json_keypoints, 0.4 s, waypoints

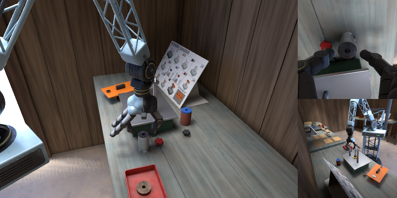R 535 -147 102, 1 0 -100, -71 70 0, 55, tips 0 -40 176, 30 122 159, 0 38 178, -30 122 159. Camera 56 -635 663, 62 59 -52, 68 -73 -1
{"arm": {"points": [533.9, -147.1, 222.1, 561.4, -173.7, 102.2, 507.8, -120.7, 101.9], "thumb": [0.0, -40.3, 175.5], "index": [30.3, 122.0, 159.5], "middle": [0.0, 38.4, 178.0], "ring": [-30.3, 122.2, 159.3]}}

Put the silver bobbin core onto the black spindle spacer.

{"arm": {"points": [533.2, -148.6, 193.4, 560.8, -175.4, 73.6, 506.9, -122.1, 73.2], "thumb": [0.0, -40.0, 175.5], "index": [30.3, 126.2, 155.3], "middle": [0.0, 39.0, 177.9], "ring": [-30.3, 124.6, 156.9]}}
